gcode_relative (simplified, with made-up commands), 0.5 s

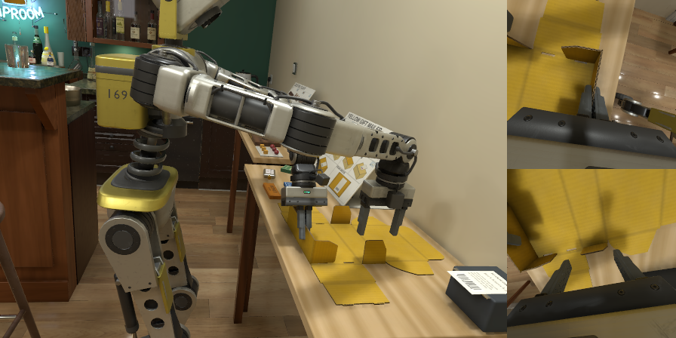R 573 -160 95, -1 1 -100, 99 14 -1, 78. L 406 -122 46, 7 -47 -88, -99 -14 -1, 3. Base. Camera 200 -930 480, 7 95 -32, 99 -4 11

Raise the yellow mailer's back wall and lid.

T1 G91 G1 X3.9 Y0.1 Z-30.1
T2 G91 G1 X0.0 Y0.0 Z0.0 A0.0 B0.0 C0.0 S0.0
